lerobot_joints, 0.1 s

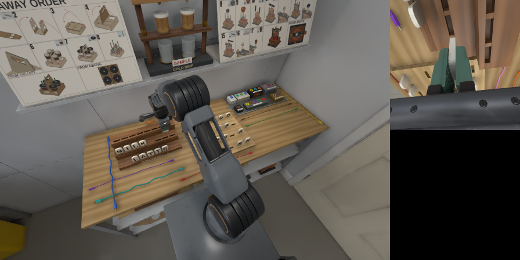R joints -10 45 89 0 46 -81, 568 85 149, 1 0 -100, 100 2 1, 7. Torso joints 543. Base. Camera 10 138 804, 57 -24 -79, -38 -92 0
{"j1.pos": -9.6, "j2.pos": 44.9, "j3.pos": 88.9, "j4.pos": -0.3, "j5.pos": 45.9, "j6.pos": -81.0, "grip.pos": 8, "t1.pos": 543.2, "forward.pos": 0.0, "left.pos": 0.0, "turn_left.pos": 0.0}

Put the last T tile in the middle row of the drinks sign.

{"j1.pos": -13.8, "j2.pos": 45.3, "j3.pos": 88.0, "j4.pos": 0.0, "j5.pos": 46.4, "j6.pos": -77.0, "grip.pos": 0, "t1.pos": 543.2, "forward.pos": 0.0, "left.pos": 0.0, "turn_left.pos": 0.0}
